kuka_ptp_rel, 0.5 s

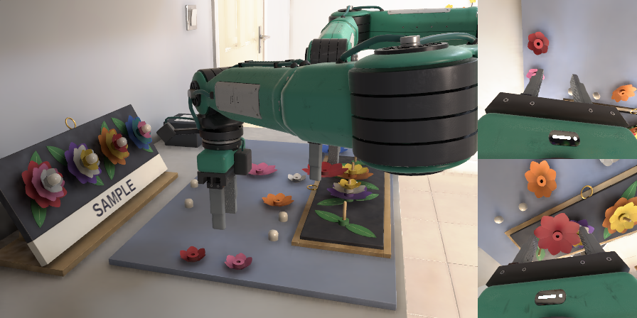R joints 89 9 -94 100 -92 86 -73, 480 82 107, 0 0 -100, -27 -96 0, 80. L joints 86 47 -94 94 87 -85 48, 622 274 78, -2 1 -100, 0 -100 -1, 53. Torso joints 591. Base. Camera 390 943 418, 28 -90 -33, -96 -29 -2

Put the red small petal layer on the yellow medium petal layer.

R: PTP_REL {A1 -0.67, A2 -10.28, A3 -0.13, A4 -4.19, A5 -0.31, A6 0.37, A7 12.29}
R: GRIP(78.6)
L: PTP_REL {A1 -2.28, A2 -0.53, A3 0.40, A4 -9.81, A5 -0.53, A6 1.83, A7 -13.27}
